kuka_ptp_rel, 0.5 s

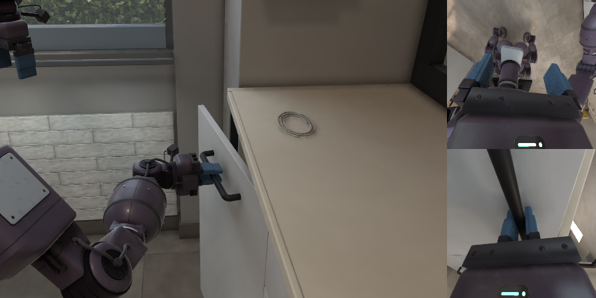R joints 41 44 -24 101 -41 -72 -4, 747 -372 788, 81 -58 -9, 8 -5 100, 16. L joints 124 41 -62 126 -73 97 -66, 458 -29 1063, 0 0 -100, 0 -100 0, 94. Torso joints 117. Camera 9 -978 1372, 69 55 -47, 63 -78 1

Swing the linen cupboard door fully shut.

R: PTP_REL {A1 7.06, A2 -3.84, A3 1.89, A4 -11.63, A5 -1.12, A6 -3.57, A7 0.22}
R: GRIP(0.3)
L: PTP_REL {A1 0.05, A2 0.02, A3 0.05, A4 0.07, A5 0.04, A6 0.01, A7 0.07}
